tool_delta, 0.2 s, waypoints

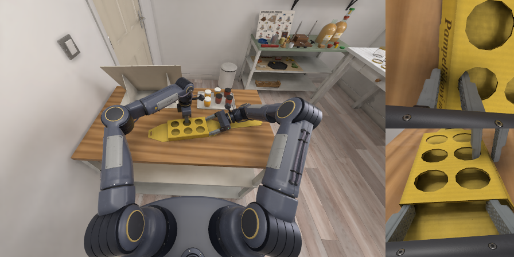R 81 613 491, -91 40 -14, -16 0 99, 94. L -38 606 543, 0 100 1, 14 1 -99, 24. Base. Head 0 52. Camera 629, 0 79 62, 100 0 0

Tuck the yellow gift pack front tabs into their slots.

R492498503500497500501 L499500511499500500496 B500500500 E503500
